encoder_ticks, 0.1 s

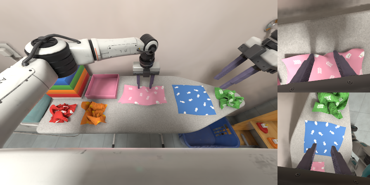R joints 124 74 -119 99 -67 87 -67, 424 -373 1030, 0 25 -97, -100 0 0, 45. L joints 87 0 -97 65 -90 83 -115, 505 -36 897, 0 0 -100, 0 -100 0, 61. Torso joints 387. Base. Head 0 55. Camera 142 0 1345, 57 0 -82, 0 -100 0
3463,2893,696,3172,1283,3041,1282,45,3042,2054,944,2789,1029,2988,737,61,387,0,0,2048,2049,2673

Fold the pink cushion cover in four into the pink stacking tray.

3463,2893,696,3172,1284,3041,1282,45,3041,2053,943,2788,1028,2987,738,61,387,0,0,2048,2048,2672
